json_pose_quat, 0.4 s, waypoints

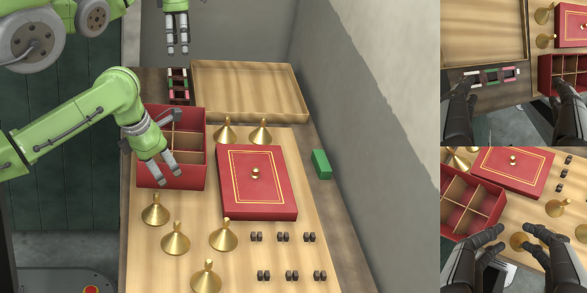R 328 -69 908, 40 17 -90, 38 -93 0, 30, tips 19 -23 146, 18 23 147, -18 23 147, -18 -23 146. L 377 396 959, 14 -29 -95, -12 -96 27, 126, tips 18 74 147, 18 -74 147, -18 -74 147, -18 74 147. Base. Camera 262 -1077 1762, 14 78 -61, 99 -9 11
{"right": {"position": [0.328, -0.069, 0.908], "rotation": [0.044, -0.957, -0.186, -0.219], "gripper": 0.030, "thumb": [0.019, -0.023, 0.146], "index": [0.018, 0.023, 0.147], "middle": [-0.018, 0.023, 0.147], "ring": [-0.018, -0.023, 0.146]}, "left": {"position": [0.377, 0.396, 0.959], "rotation": [0.141, 0.986, -0.050, 0.080], "gripper": 0.126, "thumb": [0.018, 0.074, 0.147], "index": [0.018, -0.074, 0.147], "middle": [-0.018, -0.074, 0.147], "ring": [-0.018, 0.074, 0.147]}, "base": [0.000, 0.000, 0.000]}

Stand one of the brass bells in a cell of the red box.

{"right": {"position": [0.325, -0.088, 0.903], "rotation": [0.048, -0.947, -0.204, -0.243], "index": [0.018, 0.024, 0.146], "middle": [-0.018, 0.024, 0.147]}, "left": {"position": [0.378, 0.397, 0.959], "rotation": [0.139, 0.985, -0.056, 0.080]}}
